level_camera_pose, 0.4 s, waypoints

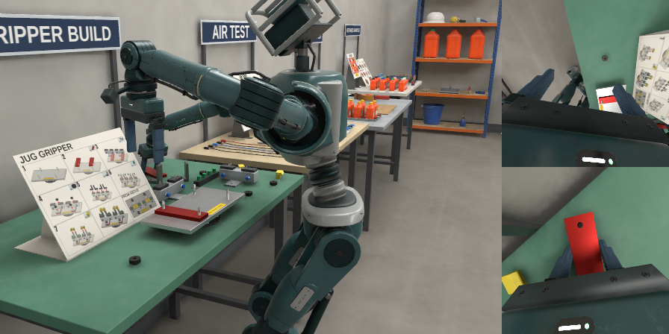R -419 562 1972, -25 93 28, 76 1 65, 50. L -235 262 1064, 0 100 0, -65 0 76, 110. Base. Camera 578, 0 27 96, 100 0 0
R395641743475593528576501565050 L441566516500600500435500576110 B500500500

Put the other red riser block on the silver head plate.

R397630740472593525571502571040
